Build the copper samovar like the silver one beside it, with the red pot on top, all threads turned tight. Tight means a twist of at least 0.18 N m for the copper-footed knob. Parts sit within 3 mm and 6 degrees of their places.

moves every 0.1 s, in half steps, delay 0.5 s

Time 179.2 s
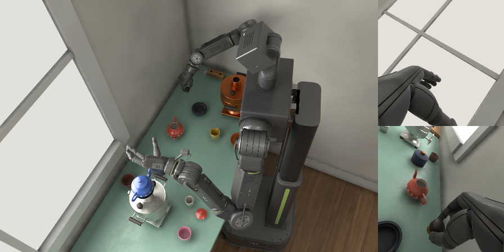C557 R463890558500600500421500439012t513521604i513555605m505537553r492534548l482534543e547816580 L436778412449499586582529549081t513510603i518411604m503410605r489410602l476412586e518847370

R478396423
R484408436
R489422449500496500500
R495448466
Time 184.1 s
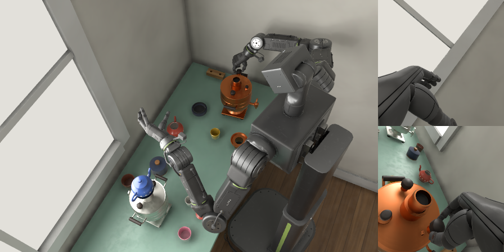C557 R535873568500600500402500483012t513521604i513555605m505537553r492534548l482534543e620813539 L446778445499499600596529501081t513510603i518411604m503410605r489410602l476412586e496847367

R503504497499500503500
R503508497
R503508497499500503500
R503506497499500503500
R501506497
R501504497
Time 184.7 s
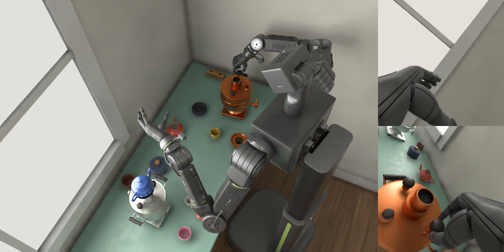C557 R535874568500600500401500483012t513521604i513555605m505537553r492534548l482534543e620813539 L446778445499499600596529501081t513510603i518411604m503410605r489410602l476412586e496847367

R501504497
R501504497
R501504497
R499506498
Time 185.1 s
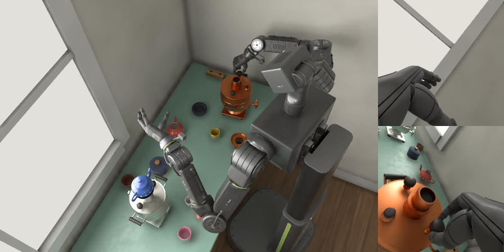C557 R535875568498600499402498483012t513521604i513555605m505537553r492534548l482534543e620814538 L446778445499499600596529501081t513510603i518411604m503410605r489410602l476412586e496847367

R501508497
R501510497
R501510497
R502508499
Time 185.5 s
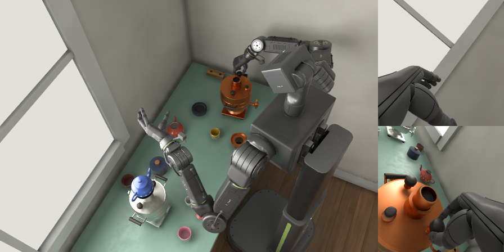C557 R535876568498600499402498483012t513521604i513555605m505537553r492534548l482534543e620814538 L446778445499499600596529501081t513510603i518411604m503410605r489410602l476412586e496847367

R502506499
R501506497
hold
hold
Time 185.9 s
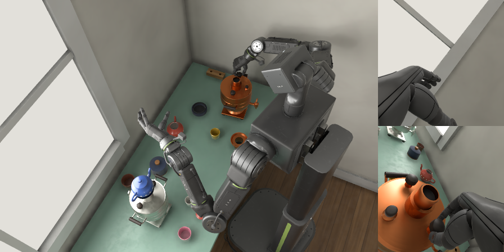C557 R535878568498600499402498483012t513521604i513555605m505537553r492534548l482534543e620815538 L446778445499499600596529501081t513510603i518411604m503410605r489410602l476412586e496847367

R501500497
hold
hold
Rt500508498i501492498m500500501r500500501l500500501
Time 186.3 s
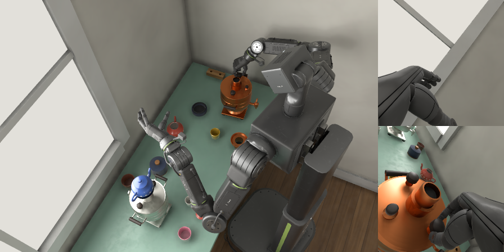C557 R535879568498600499402498483012t513521604i513555605m505537553r492534548l482534543e619815538 L446778445499499600596529501081t513510603i518411604m503410605r489410602l476412586e496847367

Rt500496500i500504500m500500502r500500502
Rt498495500i501505500m500500503l500499502
Rt494497500i507503500r500499502
Rt488501500i512498500m500500502r500499502l501500502
Rt486506500i514494500
Rt490508500i509493500m500500501
Rt499510500i501491499m500500501r500500501l500500501
Rt508514499i494486497r500500501
